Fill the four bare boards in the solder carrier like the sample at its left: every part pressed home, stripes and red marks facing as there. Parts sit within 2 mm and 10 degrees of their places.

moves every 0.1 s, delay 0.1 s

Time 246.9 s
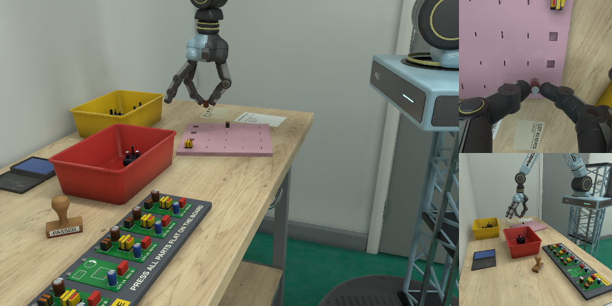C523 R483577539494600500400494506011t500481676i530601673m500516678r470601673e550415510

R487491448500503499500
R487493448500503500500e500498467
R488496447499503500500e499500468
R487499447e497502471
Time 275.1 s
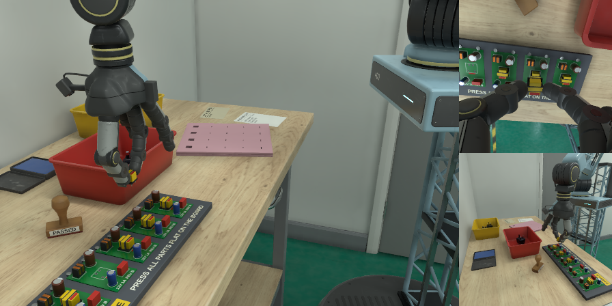C523 R457574411502600504526496596018t500477676i530608670m500519678r470606670e552438420

R491515450499503501500
R492520452499503500500
R493524460499503500500
R494523468499502501500
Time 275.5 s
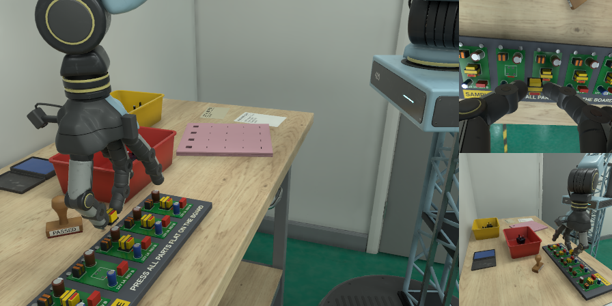C523 R453581390502600503531496595018t500477676i530608670m500519678r470606670e550450410

R496517479499501501500
R498512487
R499506495
R500501499
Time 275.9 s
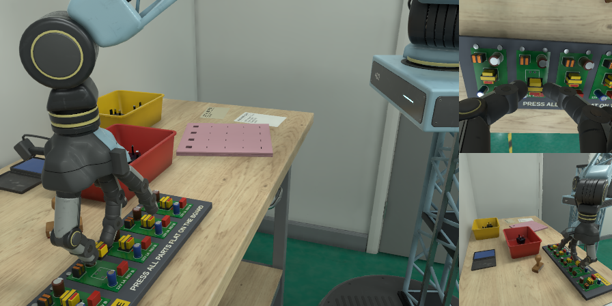C523 R452588381501600503532497595018t500477676i530608670m500519678r470606670e547459406

hold
R500499501500501500500
hold
hold
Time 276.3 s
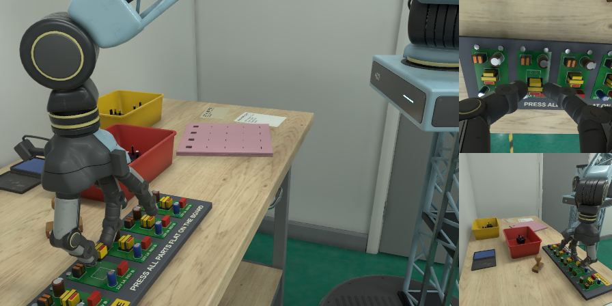C523 R452588381501600503533497594018t500477676i530608670m500519678r470606670e547459405

Ri500502499r500504498
Ri500503498
Ri500503498r500504498
Ri500503498r500503498
Ri500503498r500503498
Ri500503498r500503498
Ri500503498r500503498
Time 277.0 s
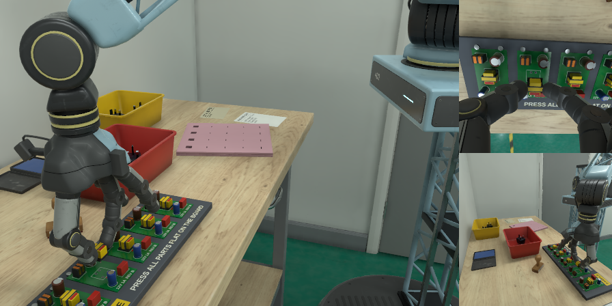C523 R452588381501600503533497594018t500477676i530613667m500519678r470612667e547459405

Rr500503498
hold
hold
Ri500505496r500510492
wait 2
Ri500505496r500504496
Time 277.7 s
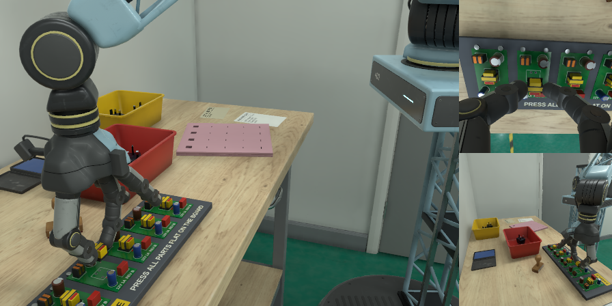C523 R452588381501600503533497594018t500477676i530619662m500519678r470623659e547459405

Ri500505496r500504496
Rr500504496
hold
hold
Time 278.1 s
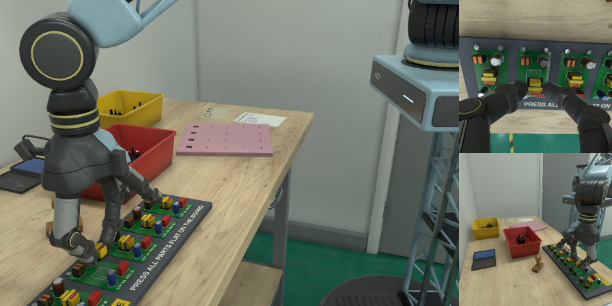C523 R452588381501600503533497594018t500477676i530623658m500519678r470624657e547459405

R501506500
R501512499499500501500
R500514499
R500511500
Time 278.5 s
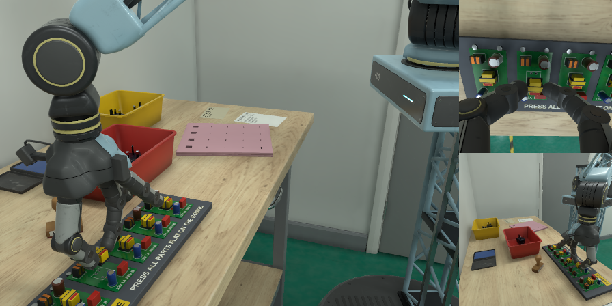C523 R452591381501600502533498594018t500477676i530624657m500519678r470625657e547460405

R500509500
R501507500
hold
hold
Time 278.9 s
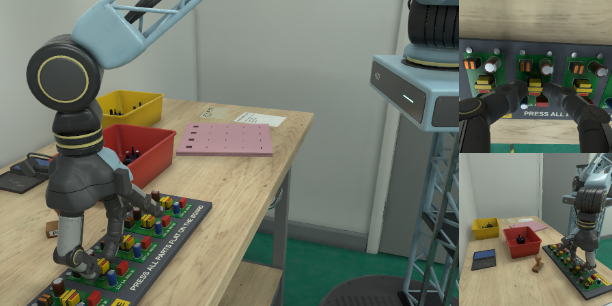C523 R452595381501600502533498594018t500477676i530624657m500519678r470625657e546462405

hold
Rt500503499i500502498m500496499
Rt500501500i500501499m500499500r500501499
Rt500499500i500499500m500501500r500501500
R500501500i500499501
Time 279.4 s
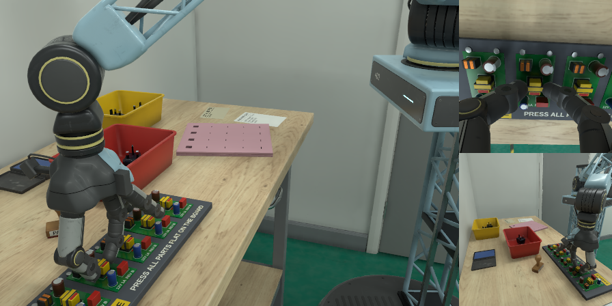C523 R452595381500600502533498594019t500477676i530625656m500519678r470625657e546462404

Rt500499500m500501500
Rt500499500m500501500r500501500
Rt500497500m500502500
hold
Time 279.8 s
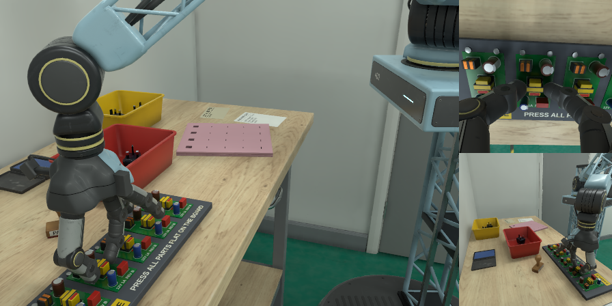C523 R452595381500600502533498594024t500475676i530624657m500521678r470625656e546462404

Rt500499500m500503500r500499502
Rr500500501
hold
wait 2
R500498500501500500500
